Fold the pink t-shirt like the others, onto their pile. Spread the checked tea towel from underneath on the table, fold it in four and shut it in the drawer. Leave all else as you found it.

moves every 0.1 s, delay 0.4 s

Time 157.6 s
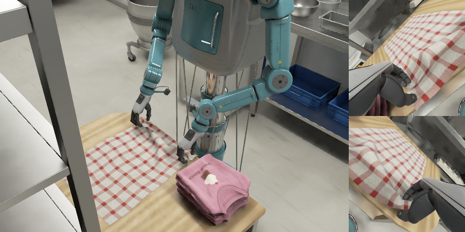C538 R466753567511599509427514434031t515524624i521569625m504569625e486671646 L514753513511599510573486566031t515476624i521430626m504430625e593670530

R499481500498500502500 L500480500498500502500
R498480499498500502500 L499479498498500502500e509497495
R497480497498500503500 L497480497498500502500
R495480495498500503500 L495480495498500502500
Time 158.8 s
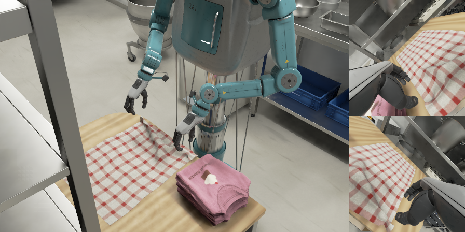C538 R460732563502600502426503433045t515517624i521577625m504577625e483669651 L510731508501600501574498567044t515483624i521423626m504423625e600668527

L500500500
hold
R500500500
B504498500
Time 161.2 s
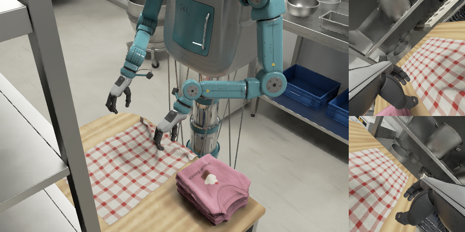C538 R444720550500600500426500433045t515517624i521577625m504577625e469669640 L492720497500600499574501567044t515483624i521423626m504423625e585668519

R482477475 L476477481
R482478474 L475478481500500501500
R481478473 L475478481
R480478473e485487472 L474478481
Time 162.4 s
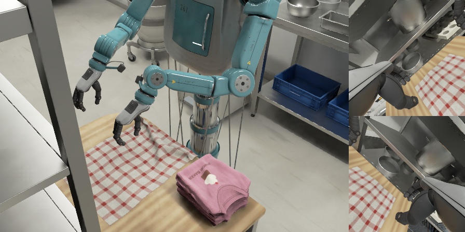C538 R421692517498600499426497433045t515517624i521577625m504577625e452656608 L461692474498600499574502567044t515483624i521423626m504423625e552659504

R484489479 L481489485
R486490481 L483490487
R488492484 L485492489
R493495490 L491495493
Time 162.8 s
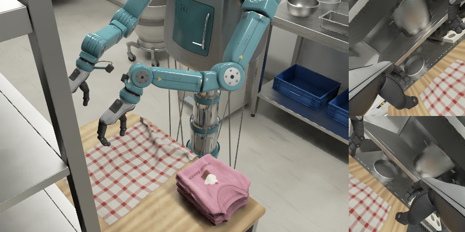C538 R413686507498600499426498433045t515517624i521577625m504577625e449648596 L451686466498600499574502567044t515483624i521423626m504423625e542650498

hold
hold
hold
hold
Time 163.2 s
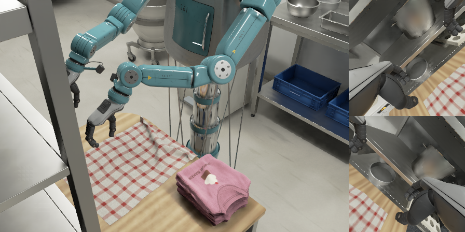C538 R408682499498600498426497433045t515517624i521577625m504577625e449639587 L444682461498600499574502567044t515483624i521423626m504423625e534643497

R500502500 L500502500
R500505500e501505499 L500505500e499506502
R500510500e502511498 L500510500e499512503
R500515500e503518498 L500515500e499518502
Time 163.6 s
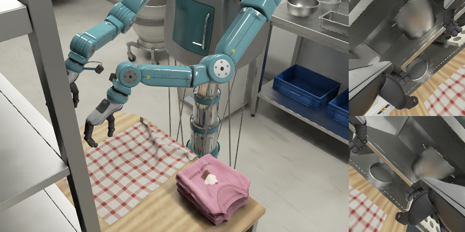C538 R407682499498600498426497433045t515517624i521577625m504577625e449638586 L444682461498600499574502567044t515483624i521423626m504423625e533642497

R499519500e503522498 L499519500e499522502
R499523500e502524498 L499523500e499525503
R500527500e503525498 L500527500e499526504
R501525500e502524498 L500525500e499525503
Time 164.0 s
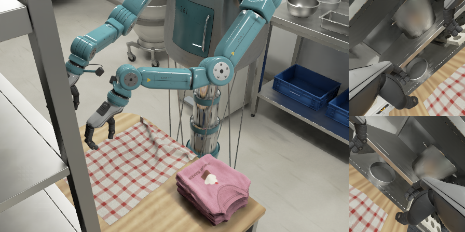C538 R407685499498600498426497433045t515517624i521577625m504577625e449641585 L444685461498600498574503567044t515483624i521423626m504423625e533645498

R501522500e501523499 L500521500e499523501
R500518499500500500500e500522499 L500518500e500522500
R500519500e500523498 L500520500e500523500
R500519500e500523499 L500520500e499524500
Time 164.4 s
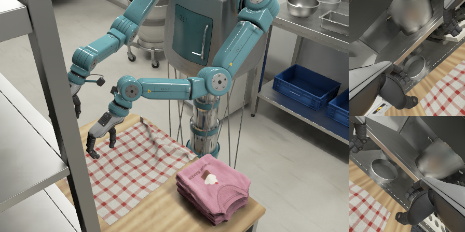C538 R407696499498600498426497433045t515517624i521577625m504577625e450651585 L444696461498600499574502567044t515483624i521423626m504423625e532655499

R500521500e500524499 L500521500e499524500
R500521500e500524499 L500520500e499524500
R500521500e500524499 L500520500e499524500
R500521500e500524499 L500521500e499524500
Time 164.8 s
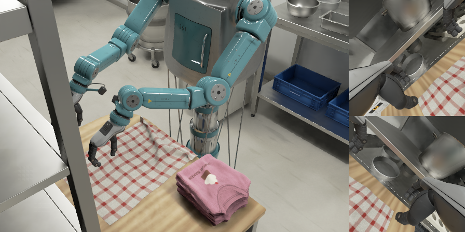C538 R407704499498600498426497433045t515517624i521577625m504577625e451661585 L444704461498600499574502567044t515483624i521423626m504423625e532665499

R500520500e500524499 L500521500e499524500
R500521500e500524499 L500521500e499524500
R500521500e499524499 L500520500e499523499
R500519500e499524499 L500519500e499523499
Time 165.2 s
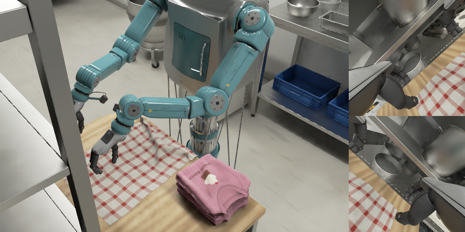C538 R407713499498600498426497433045t515517624i521577625m504577625e451671584 L444713461498600499574502567044t515483624i521423626m504423625e532675500

R499519501e499524499 L500519500e499524500
R500520500e500524499 L500520500e498524500
R500520500e500524498 L500520500e499524500
R500520500e500524498 L500521500e499524499
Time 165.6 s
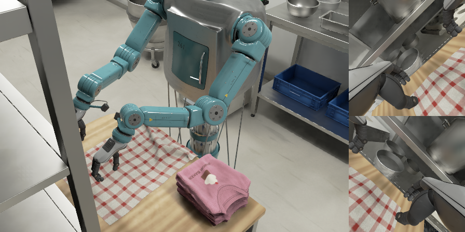C538 R408722499498600498426497433045t515517624i521577625m504577625e451681584 L444722461498600499574502567044t515483624i521423626m504423625e531685500

R500520500e500525499 L500520500e499524500
R500520500e500525499 L500519500e498524500
R500519500e500525498 L500519500e498524500
R500517500e500525498 L500517500e498524500
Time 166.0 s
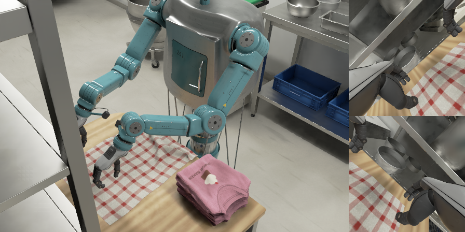C538 R407730499498600498426497433045t515517624i521577625m504577625e451692584 L444730461498600499574502567044t515483624i521423626m504423625e531695500

R500513500e500525497 L500514500e497524499
R500509500e501519497 L500509500e497519500
Re502509498 Le498509501
hold
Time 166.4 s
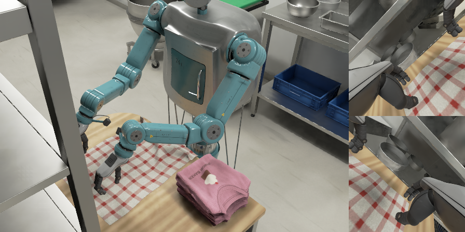C538 R407739499498600498426497433045t515517624i521577625m504577625e451702584 L444739461498600499574502567044t515483624i521423626m504423625e531706500

hold
hold
hold
hold
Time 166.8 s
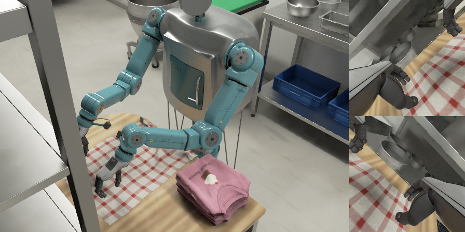C538 R407742499498600498426497433045t515517624i521577625m504577625e451710583 L444742461498600498574503567044t515483624i521423626m504423625e530713500

R500504500 L499504500
R499509499e496500502 L498509499e502499496
R498513498e494499503 L497513498e504498492
R498513499e495499503 L497514497499500500500e504496491
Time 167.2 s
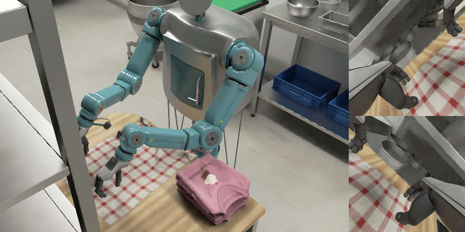C538 R407742499498600498426497433045t515517624i521577625m504577625e451710583 L444742461498600499574503567044t515483624i521423626m504423625e530713500

R499514499e496499502 L497514497e503496492
R498514499e496499502 L497514498e501497495
R498513498e496499501 L497513498e499499499
R498511499e497499501 L497510498
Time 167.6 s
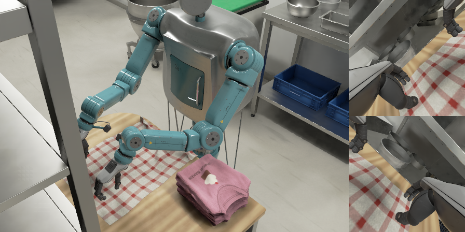C538 R407746498498600499426497433045t515517624i521577625m504577625e450710583 L443746460498600498574503567044t515483624i521423626m504423625e530713498

R499506500e498499501 L499506499
L500502500
hold
hold
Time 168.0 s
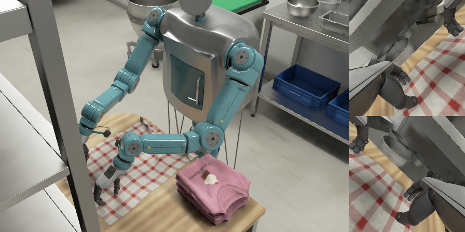C538 R406751498498600499426497433045t515517624i521577625m504577625e448709584 L442751459498600498574503567044t515483624i521423626m504423625e531711496

R500501500 L500501500
R500503500 L500503500
R500504500 L500504500
R500504500 L500504500
R500504500 L500504500
R500504500 L500504500
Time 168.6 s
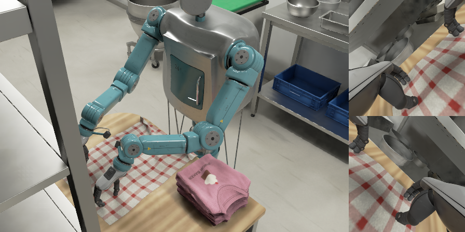C538 R406752498498600498426497433045t515517624i521577625m504577625e448709584 L441752459498600498574503567044t515483624i521423626m504423625e531711496

R500504499 L500504500
R500504499 L500504500
R500500500 L500500500
hold
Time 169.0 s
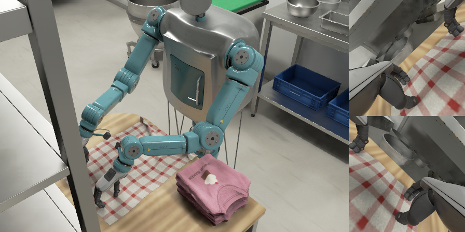C538 R406754498498600498426497433045t515517624i521577625m504577625e448709584 L441754459498600498574503567044t515483624i521423626m504423625e530712497

hold
hold
hold
hold
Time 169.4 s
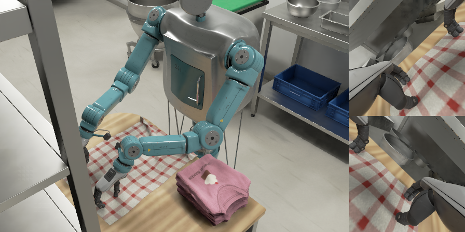C538 R406754497498600498426497433045t515517624i521577625m504577625e448709584 L441754459498600498574503567044t515483624i521423626m504423625e530712497

hold
R500501500 L500501500500501500500
R500502500 L500502500
R500503500
R500504500 L500503500
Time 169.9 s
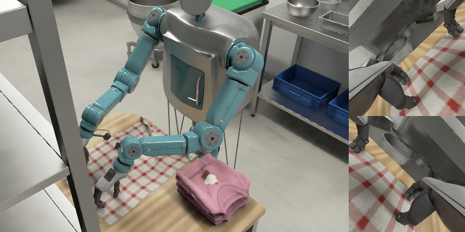C538 R406754498498600498426497433045t515517624i521577625m504577625e448709584 L441754459498600498574503567045t515483624i521423626m504423625e530712497

R499504499500501500500 L499503499
R498504499 L498503497
R497503498 L497503496
R496503497 L496503496
R496503497 L496503496
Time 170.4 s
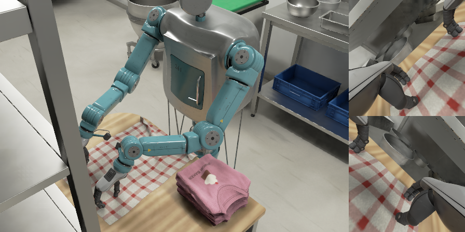C538 R406754497498600498426497433045t515517624i521577625m504577625e448709584 L441754459498600498575503567045t515483624i521423626m504423625e530712497

R496503496t500502501 L495503495
R496503496 L495503495500500500500t501497500
R495503496t501503501 L494503495
R495503497t501504500 L494502495
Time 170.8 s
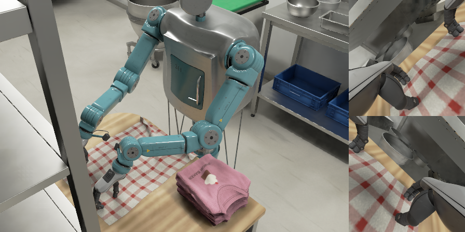C538 R405754497498600499425498433047t515515624i521577625m504577625e448708583 L440754458498600498575503567046t515485624i521423626m504423625e529710496

R495503496 L494502495
R494503496499500500500t501504499 L494502494t500497500
R494503496t501504499 L494502494
R495503496 L494503495t500497500
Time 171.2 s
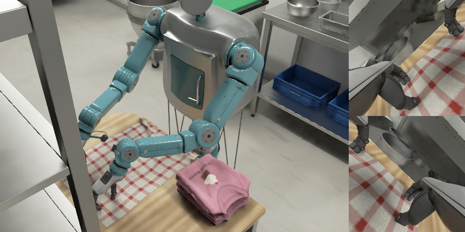C538 R403754495498600499425498433048t515514625i521577625m504577625e448706581 L438754456498600498575502567046t515485624i521423626m504423625e526708496

R496503496 L494503495
R496503496 L495502495
R495503496t500501500 L495502495
R495503497 L495502495
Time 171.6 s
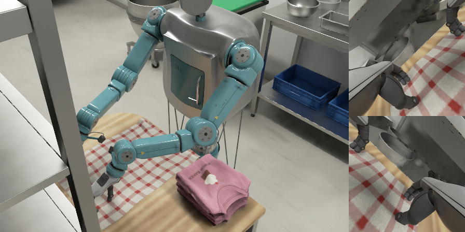C538 R401754494498600498425498433045t515517624i521577625m504577625e447703579 L436754454498600498574502567045t515483624i521423626m504423625e523705496

R496503497 L495503496
R497503497t500501500 L496503497
R497503497 L497502497
Rt499500500 L498502498
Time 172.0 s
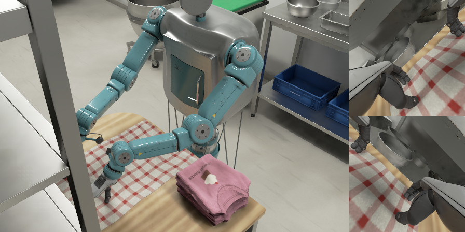C538 R400754492498600498425497433044t516518624i521577625m504577625e447701576 L434754452498600498575502567044t515483624i521423626m504423625e520702495

hold
L499502499
Rt500500501 Lt500499500
hold
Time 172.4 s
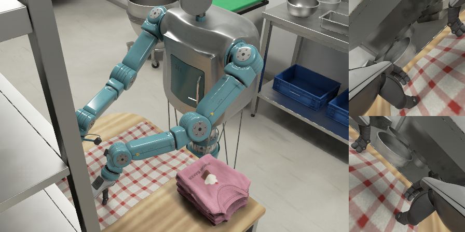C538 R398754491498600498425497433044t516518624i521577625m504577625e446698574 L432754450498600498574502567044t515483624i521423626m504423625e518700495

R499503501
R499498501 L500498500
R500492502e494502506 L501491501t499499500
R501485503e490502510 L502485503t499500500
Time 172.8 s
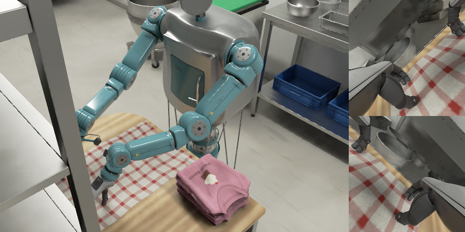C538 R398754491498600498426497433045t515517624i521577625m504577625e446698574 L432754450498600498575502567044t515483624i521423626m504423625e518699495

R503483505501499501500t500499499e489502511 L504483505t500501500
R504484508e490505513 L508484506501499500500
R505484511 L511485506
R506486514 L514486509
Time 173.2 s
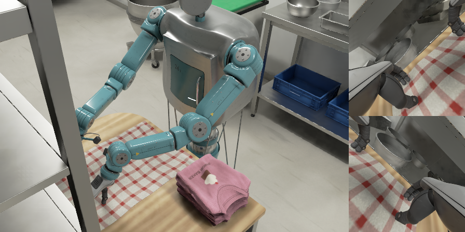C538 R398752491498600498425497433045t515517625i521577625m504577625e445698575 L432752450498600498574503567043t515482624i521423626m504423625e518700495

R508488516 L517488511e519511495
R508491516500500499500 L517491510e521508491
R507494516 L516494509e520505489
R505497511 L511497507e514503492
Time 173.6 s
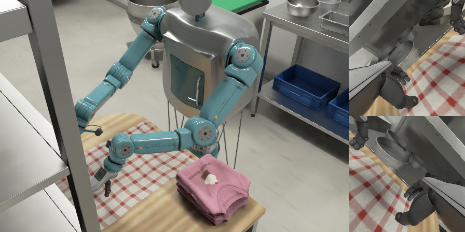C538 R400745495497600499426497433046t515517624i521577625m504577625e441701581 L436745453498600499574502567044t515483624i521423626m504423625e523703494

L505499503
hold
R499500500
L500500500
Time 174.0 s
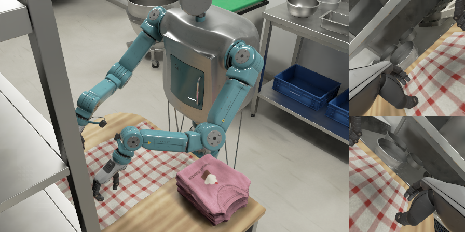C538 R403741502498600498426497433046t515516624i521577625m504577625e440706588 L443741457498600498574503567044t515483624i521423626m504423625e531707491

hold
hold
R500497500e503498499 L500497500e500498502
R500491500e506493498 L500491500e499493506
R501483500e509485497 L500483500e498485509
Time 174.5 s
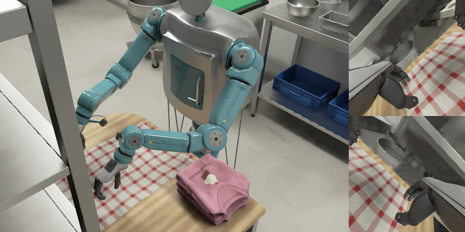C538 R403741502498600499426498433046t515516624i521577625m504577625e440706589 L444741458498600499574502567044t515483624i521423626m504423625e533708490

R501477500e510480497 L500477500e498480509
R500473500500500501500e509478497 L500472500499500501500e497478508
R500476500e508478498 L500476500e498478507
R500479500e507477498 L500479501e498477506
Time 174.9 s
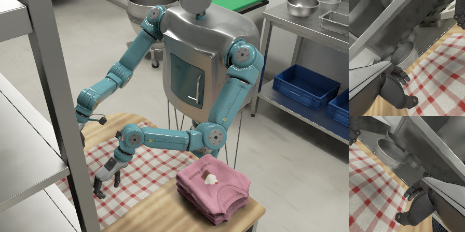C538 R403738502498600499426498433046t515516624i521577625m504577625e441705589 L444738458498600499574502567044t515483624i521423626m504423625e532706491

R500479500e506477498 L500479500e498477506
R500479500e506477498 L500479500e498477506
R500481500e506477499 L500481500e498477506
R500481500e506477499 L500481500e498476506
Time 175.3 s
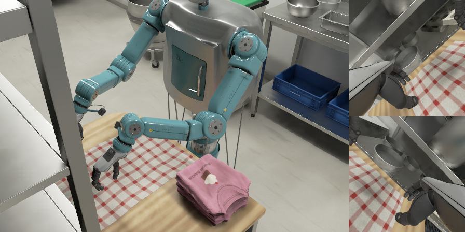C538 R403727502497600498426497433046t515516624i521577625m504577625e444696588 L444727458497600498574503567044t515483624i521423626m504423625e531697494

R500479500e506477498 L500480500e498476505
R500480500e506477498 L500480500e498477505
R500482500e507478498 L500482500500500499500e497478506
R500487500e507479498 L500487500e497479507
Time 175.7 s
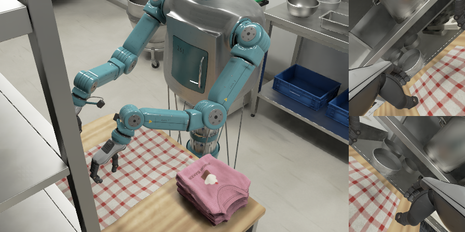C538 R403719502497600499426497433046t515516624i521577625m504577625e447686587 L444719458497600498574503567044t515483624i521423626m504423625e531687497

Re506488498 Le498489506
R500499500500500499500
R500501500
hold
